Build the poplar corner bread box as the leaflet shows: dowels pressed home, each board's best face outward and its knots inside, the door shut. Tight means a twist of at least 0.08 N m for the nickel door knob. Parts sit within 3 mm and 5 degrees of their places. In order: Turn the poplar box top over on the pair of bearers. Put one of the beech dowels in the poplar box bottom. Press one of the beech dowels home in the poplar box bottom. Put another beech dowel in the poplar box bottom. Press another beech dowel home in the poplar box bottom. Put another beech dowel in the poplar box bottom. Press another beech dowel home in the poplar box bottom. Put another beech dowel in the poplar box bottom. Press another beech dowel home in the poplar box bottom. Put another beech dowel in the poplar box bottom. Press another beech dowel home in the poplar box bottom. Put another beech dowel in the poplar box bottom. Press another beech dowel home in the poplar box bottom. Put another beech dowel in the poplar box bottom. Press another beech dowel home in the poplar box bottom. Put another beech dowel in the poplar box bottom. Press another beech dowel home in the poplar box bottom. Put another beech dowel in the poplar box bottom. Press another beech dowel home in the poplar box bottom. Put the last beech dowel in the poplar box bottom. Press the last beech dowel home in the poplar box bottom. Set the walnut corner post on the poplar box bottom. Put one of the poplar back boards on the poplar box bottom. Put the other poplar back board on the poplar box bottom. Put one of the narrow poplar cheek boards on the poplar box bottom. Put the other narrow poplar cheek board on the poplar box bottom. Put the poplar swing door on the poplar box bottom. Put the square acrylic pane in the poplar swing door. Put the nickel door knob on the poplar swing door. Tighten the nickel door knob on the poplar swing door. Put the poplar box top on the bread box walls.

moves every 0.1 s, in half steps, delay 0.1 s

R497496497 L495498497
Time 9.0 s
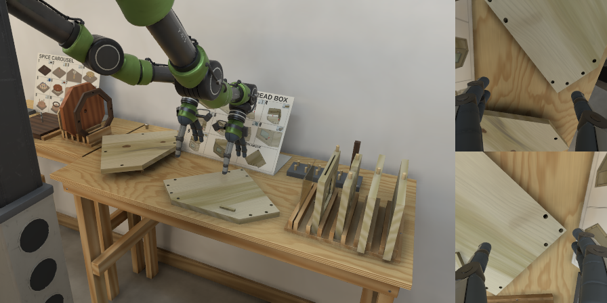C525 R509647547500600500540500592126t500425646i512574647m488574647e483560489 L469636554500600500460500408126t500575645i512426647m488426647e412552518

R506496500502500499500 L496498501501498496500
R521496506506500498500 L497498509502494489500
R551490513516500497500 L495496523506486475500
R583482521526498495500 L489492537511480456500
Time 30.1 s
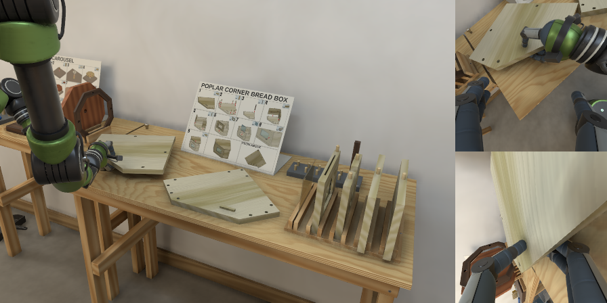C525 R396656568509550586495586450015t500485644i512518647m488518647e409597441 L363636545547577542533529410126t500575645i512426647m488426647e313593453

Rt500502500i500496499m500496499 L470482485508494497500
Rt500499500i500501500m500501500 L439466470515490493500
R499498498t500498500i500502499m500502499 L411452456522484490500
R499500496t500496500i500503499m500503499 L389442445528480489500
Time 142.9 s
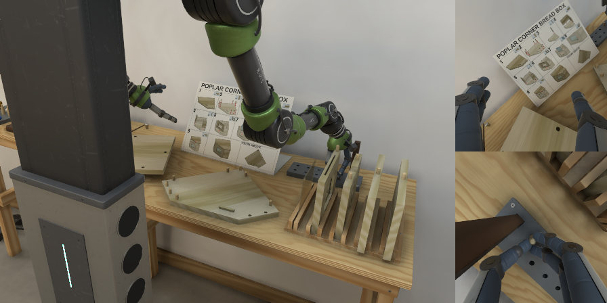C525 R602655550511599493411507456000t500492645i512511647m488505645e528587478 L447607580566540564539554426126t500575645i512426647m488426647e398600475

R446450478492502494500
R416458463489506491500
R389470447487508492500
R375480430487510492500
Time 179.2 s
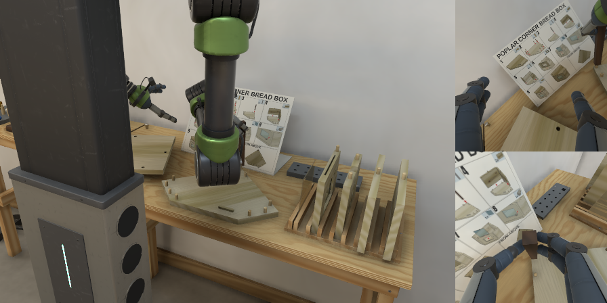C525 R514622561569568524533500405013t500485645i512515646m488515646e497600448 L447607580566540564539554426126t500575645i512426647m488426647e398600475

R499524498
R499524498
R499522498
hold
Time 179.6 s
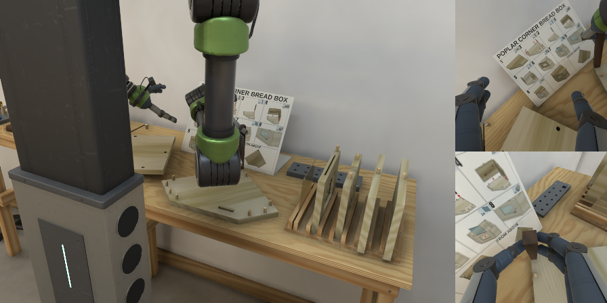C525 R514626561569568524532500405013t500485645i512515646m488515646e497600447 L447607580566540564539554426126t500575645i512426647m488426647e398600475

hold
R501502496
hold
hold
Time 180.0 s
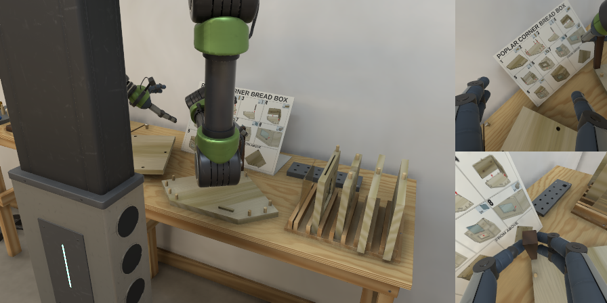C525 R514627561569568524533500405013t500485645i512515646m488515646e497600447 L447607580566540564539554426126t500575645i512426647m488426647e398600475

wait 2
Rt500508497i500493498m500493498
Rt500500501i500499500m500499500
Rt500498500i500501500m500501500
Rt500497500i500503500m500503500
Rt500497499i500504499m500504499
Rt500492500i500508500m500508500
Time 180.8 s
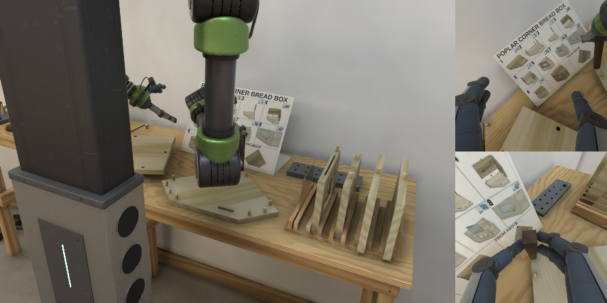C525 R514627561569568524533500405017t500482646i512517647m488517647e497600447 L447607580566540564539554426126t500575645i512426647m488426647e398600475

Rt500491500i500509500m500508500
hold
hold
Ri500501500m500502500
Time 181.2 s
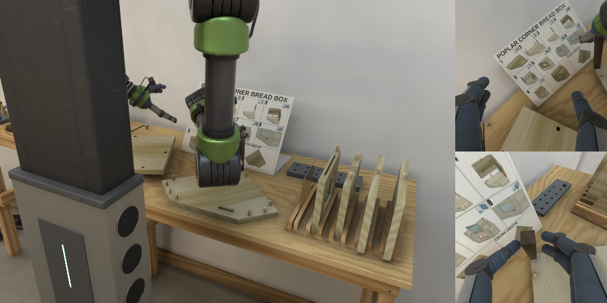C525 R514627561569568524533500405034t500474646i512525647m488525647e497600447 L447607580566540564539554426126t500575645i512426647m488426647e398600475

hold
hold
R499498498
R497496497
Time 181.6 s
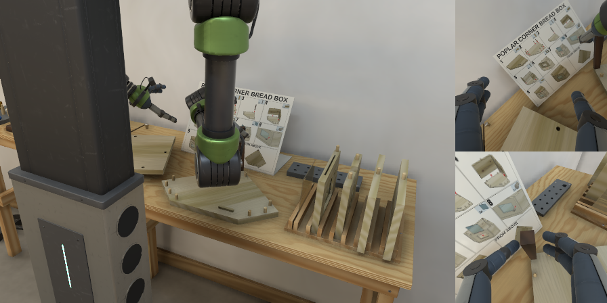C525 R514627561569568524533500405037t500472646i512526647m488526647e497600447 L447607580566540564539554426126t500575645i512426647m488426647e398600475

R490488495
R478476491
R468464487
R466452486
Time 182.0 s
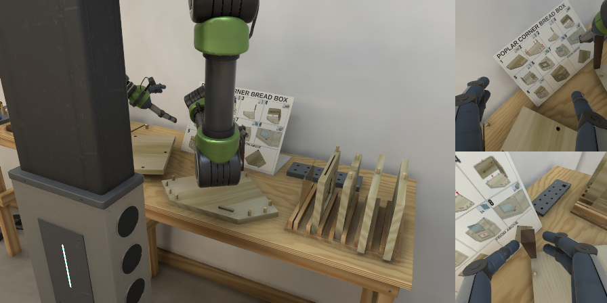C525 R512625561569568524533500405037t500472646i512526647m488526647e497600447 L447607580566540564539554426126t500575645i512426647m488426647e398600475

R470440485501500502500
R478430486503500508500
R487430485507500521500
R496438482515500537500
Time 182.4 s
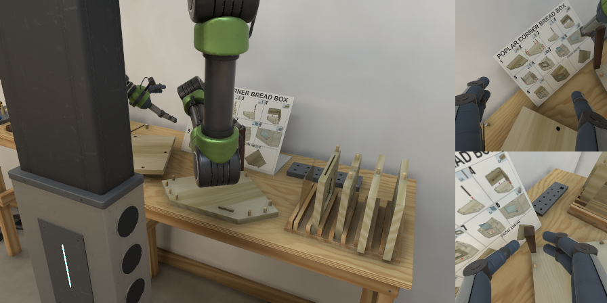C525 R508617559568569524533501406037t500472646i512526647m488526647e496600448 L447607580566540564539554426126t500575645i512426647m488426647e398600475

R503452478519498551500
R508468474525498561500
R508480474524498557500
R508488478520500548500
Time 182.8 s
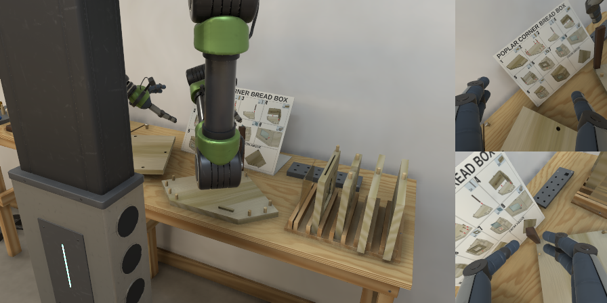C525 R507609557550581531531517407037t500472646i512526647m488526647e498601444 L447607580566540564539554426126t500575645i512426647m488426647e398600475

R506492485513500532500
hold
R501498496503500508500
hold
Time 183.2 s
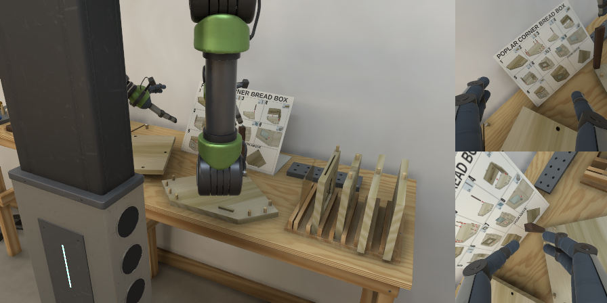C525 R508608554532586539526531409037t500472646i512526647m488526647e499601438 L447607580566540564539554426126t500575645i512426647m488426647e398600475

hold
hold
R499498498
R499488498e501490502 L499488496e500490500
R499472498e501474502 L499472498e500474500
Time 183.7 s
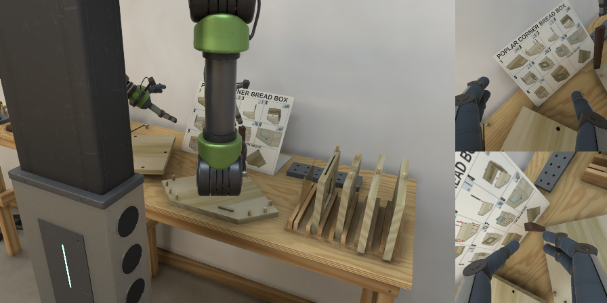C525 R508608554531587539526532409037t500472646i512526647m488526647e499601437 L447607580566540564539554426126t500575645i512426647m488426647e398600475

R499452498e501458502 L499452498e501458502
R499438498e499448504 L499438498e499448504
R499432498e499444504 L499432498e499444504
R499434498e499442504 L499434498e501442502
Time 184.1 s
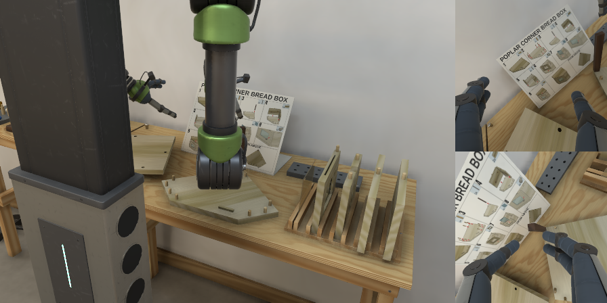C525 R508602554531587539526532409037t500472646i512526647m488526647e499596438 L447601580566540564539554426126t500575645i512426647m488426647e398595475

R501442497e500442500 L499442498e500442500
R501458497e500446494 L501458497e501446496
hold
hold
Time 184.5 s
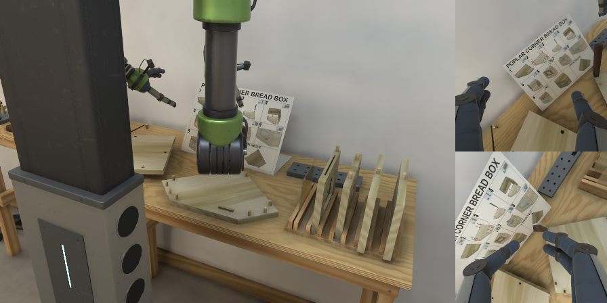C525 R508592554531587539526532409037t500472646i512526647m488526647e499585438 L447591580566540564539554426126t500575645i512426647m488426647e398584475

hold
R499498498
hold
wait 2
B498499501
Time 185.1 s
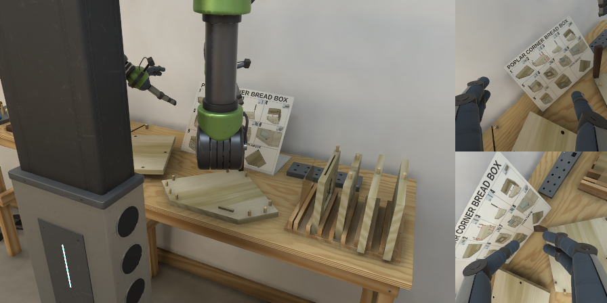C525 R508592554531587539526532409037t500472646i512526647m488526647e499584437 L447590580566540564539554426126t500575645i512426647m488426647e398584475

B491498505
B479495511
B467493517
B457490522
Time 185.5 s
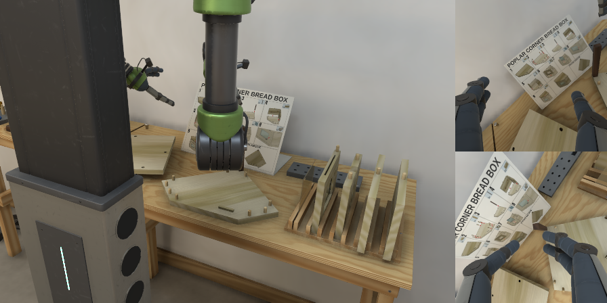C525 R505593552530587539528531409037t500472646i512526647m488526647e497584431 L443591576565540565541554426126t500575645i512426647m488426647e395584465

B449488526
B443485530
B438484532
B436484533
